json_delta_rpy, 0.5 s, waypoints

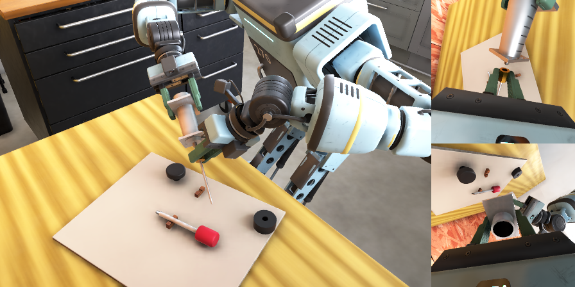R 463 230 176, 8 90 -43, -93 23 30, 52. L 471 339 128, 50 -41 -76, -86 -15 -49, 19. Base. Camera 668 898 648, -30 -71 -63, -92 39 -1

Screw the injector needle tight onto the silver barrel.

{"right": {"position": {"x": -1.9, "y": 10.0, "z": 1.1}, "rotation": {"roll": -0.3, "pitch": -0.3, "yaw": -0.5}, "grip": 0.38}, "left": {"position": {"x": -0.1, "y": 0.1, "z": 0.1}, "rotation": {"roll": 0.1, "pitch": 0.1, "yaw": 0.1}, "grip": 0.10}, "base": {"forward": -0.2, "left": 0.0, "turn_left": 0.0}}
